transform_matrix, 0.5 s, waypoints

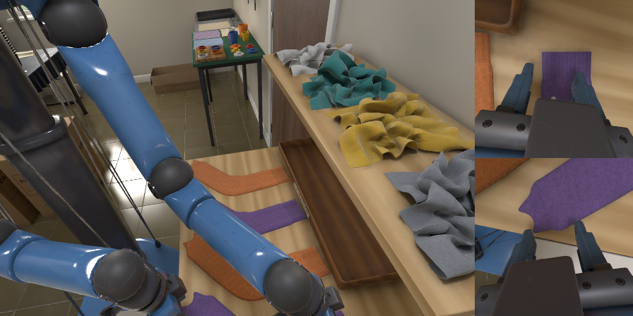R 463 165 62, 5 24 -97, 100 -3 5, 54. L 646 422 50, 19 43 -88, 91 -41 0, 54. Base. Camera 730 189 668, -67 37 -65, 54 84 -8
right matrix: 0.014 0.999 0.050 0.463 0.970 -0.025 0.240 0.165 0.241 0.045 -0.969 0.062; gripper: 0.054
left matrix: 0.361 0.913 0.188 0.646 0.805 -0.407 0.431 0.422 0.470 -0.004 -0.883 0.050; gripper: 0.054
base: 0.000 0.000 0.000

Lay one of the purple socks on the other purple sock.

right matrix: -0.308 0.949 -0.069 0.463 0.928 0.316 0.196 0.204 0.208 -0.004 -0.978 0.042
left matrix: 0.370 0.909 0.193 0.676 0.801 -0.417 0.429 0.426 0.470 -0.004 -0.883 0.044
